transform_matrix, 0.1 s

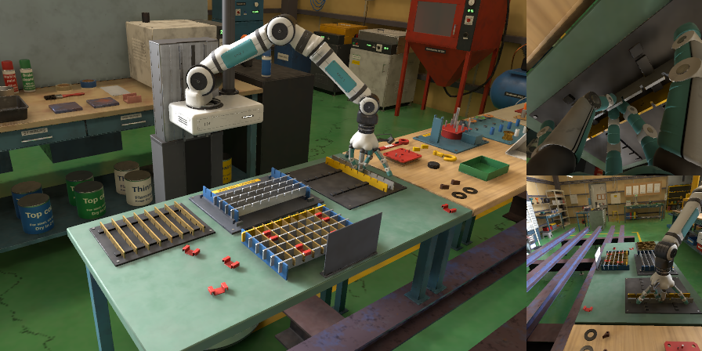R 544 403 26, 0 0 -100, 0 -100 0, 2, tips 0 -8 146, 108 -35 133, 6 7 148, -6 7 147, -107 -35 134. Base. Camera 1586 -851 703, -73 55 -41, 59 81 3
matrix: 1.000 0.000 -0.001 0.544 0.000 -1.000 0.000 0.403 -0.001 0.000 -1.000 0.026; gripper: 0.002; thumb: 0.000 -0.008 0.146; index: 0.108 -0.035 0.133; middle: 0.006 0.007 0.148; ring: -0.006 0.007 0.147; little: -0.107 -0.035 0.134
base: 0.000 0.000 0.000

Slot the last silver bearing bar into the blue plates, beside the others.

matrix: 1.000 0.000 0.000 0.544 0.000 -1.000 0.001 0.403 0.000 -0.001 -1.000 0.028; gripper: 0.000; thumb: 0.000 0.002 0.140; index: 0.102 -0.033 0.138; middle: -0.002 -0.003 0.140; ring: 0.001 -0.001 0.141; little: -0.101 -0.033 0.139
